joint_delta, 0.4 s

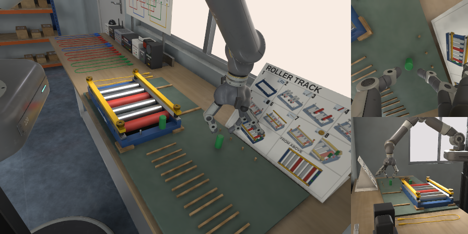R joints -5 53 9 86 -24 50 15, 673 117 920, 0 0 -100, 98 -18 0, 38, tips 0 -32 176, 30 125 157, 0 29 178, -30 122 160. Torso joints 872. Base. Camera 341 -391 1363, 24 78 -58, 97 -24 8

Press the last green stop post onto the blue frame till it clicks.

R501504500500503494503501t500499500i500500500m500500500r500504496 B500500500
